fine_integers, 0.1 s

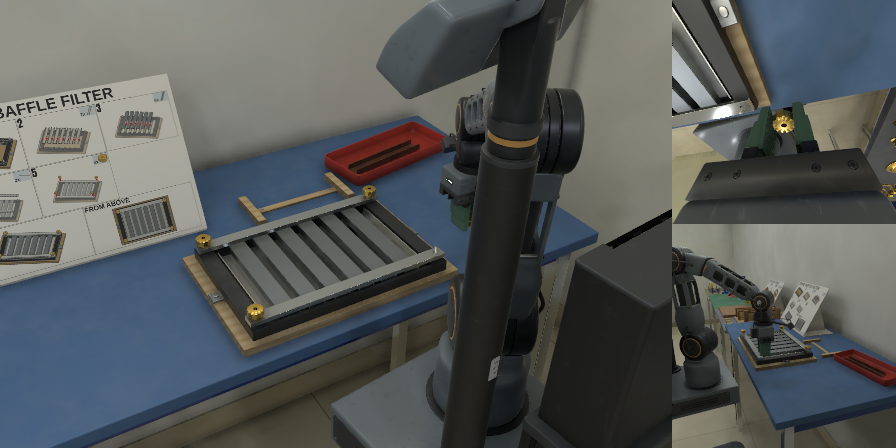R 270 -162 82, -1 0 -100, -15 -99 0, 23. Base. Camera -436 638 766, 67 -49 -56, -59 -81 1
26965,-16196,8228,-31297,2367,91,2315,0,0,0

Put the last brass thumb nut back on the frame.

27112,-15247,8213,-31091,-4043,83,20,-18,0,3
